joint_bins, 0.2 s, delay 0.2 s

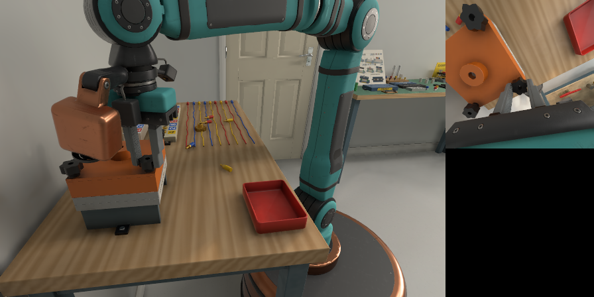R joints -44 -4 97 0 87 -44, 460 386 145, 0 0 -100, -100 4 0, 29. Camera 273 731 349, 14 -88 -45, -99 -15 -1

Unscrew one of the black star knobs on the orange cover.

128 128 128 128 128 44 0
